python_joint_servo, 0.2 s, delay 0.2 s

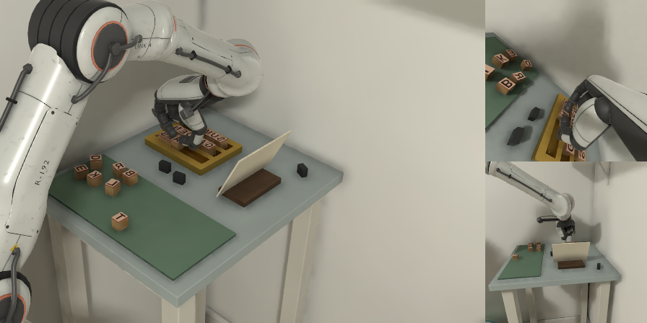R joints 3 32 89 36 67 -132, 702 125 34, 16 10 -98, 21 97 13, 4, tips 25 48 155, 25 83 157, 9 64 89, -14 60 80, -31 59 72. Torso joints 386. Camera -270 -539 769, 74 38 -55, 49 -87 6
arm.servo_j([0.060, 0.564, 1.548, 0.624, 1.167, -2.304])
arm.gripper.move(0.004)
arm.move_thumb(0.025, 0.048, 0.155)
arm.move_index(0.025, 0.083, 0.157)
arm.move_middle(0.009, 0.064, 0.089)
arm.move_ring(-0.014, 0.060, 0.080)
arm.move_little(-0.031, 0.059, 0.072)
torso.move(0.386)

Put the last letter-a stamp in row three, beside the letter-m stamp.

arm.servo_j([0.064, 0.618, 1.463, 0.549, 1.261, -2.235])
arm.gripper.move(0.000)
arm.move_thumb(0.025, 0.053, 0.152)
arm.move_index(0.026, 0.079, 0.155)
arm.move_ring(-0.014, 0.061, 0.080)
arm.move_little(-0.030, 0.059, 0.073)
